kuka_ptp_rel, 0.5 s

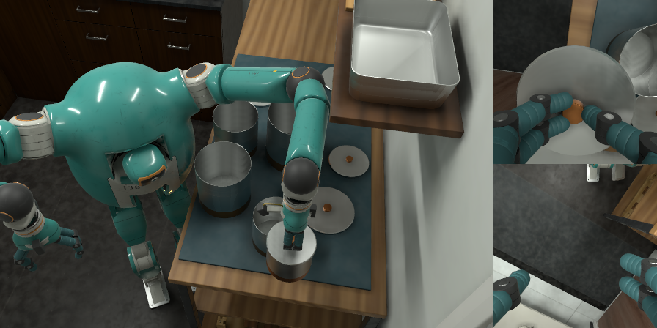R joints 125 89 -91 122 118 -90 -32, 353 -258 1113, 0 0 -100, 0 100 0, 82, tips 0 -50 146, 12 49 147, -12 49 147. L joints 117 66 -89 78 112 -94 8, 534 258 1124, 3 -1 -100, -88 48 -3, 9, tips 0 15 144, 12 -10 146, -12 -12 146. Torso joints 474. Base. Camera 945 -44 2051, -56 25 -79, 41 91 0

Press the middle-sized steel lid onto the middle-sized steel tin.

R: PTP_REL {A1 0.16, A2 0.15, A3 0.11, A4 0.02, A5 0.05, A6 -0.13, A7 -0.02}
R: GRIP(82.8)
L: PTP_REL {A1 1.76, A2 0.49, A3 0.09, A4 4.30, A5 1.25, A6 -0.15, A7 3.56}
L: GRIP(0.0)
